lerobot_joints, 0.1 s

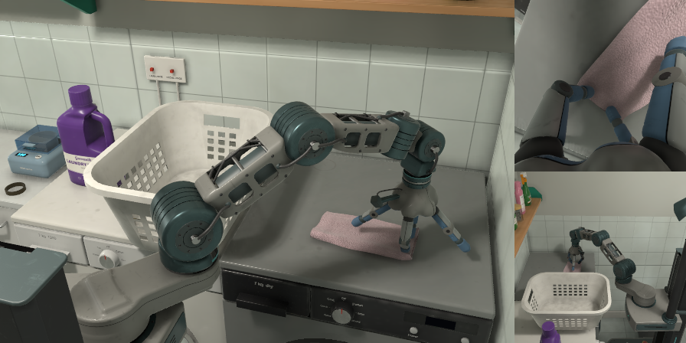R joints 41 10 54 59 -2 66 -41, 520 -499 26, 2 0 -100, 99 -12 2, 36, tips 0 -27 157, 124 0 138, 0 28 158, -124 0 138. Torso joints 579. Camera -530 -492 811, 81 28 -51, 31 -95 -3
{"j1.pos": 40.5, "j2.pos": 9.7, "j3.pos": 53.7, "j4.pos": 59.2, "j5.pos": -2.1, "j6.pos": 66.2, "j7.pos": -41.4, "grip.pos": 22, "thumb_x.pos": 0.0, "thumb_y.pos": -27.1, "thumb_z.pos": 157.1, "index_x.pos": 124.2, "index_y.pos": 0.0, "index_z.pos": 138.0, "middle_x.pos": 0.0, "middle_y.pos": 27.7, "middle_z.pos": 157.6, "ring_x.pos": -124.1, "ring_y.pos": 0.0, "ring_z.pos": 138.1, "t1.pos": 578.6}

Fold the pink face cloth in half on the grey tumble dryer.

{"j1.pos": 40.5, "j2.pos": 9.7, "j3.pos": 53.7, "j4.pos": 59.5, "j5.pos": -2.1, "j6.pos": 65.9, "j7.pos": -41.4, "grip.pos": 21, "thumb_x.pos": 0.0, "thumb_y.pos": -25.2, "thumb_z.pos": 157.2, "index_x.pos": 123.8, "index_y.pos": 0.0, "index_z.pos": 138.5, "middle_x.pos": 0.0, "middle_y.pos": 25.0, "middle_z.pos": 157.5, "ring_x.pos": -124.3, "ring_y.pos": 0.0, "ring_z.pos": 137.7, "t1.pos": 578.5}
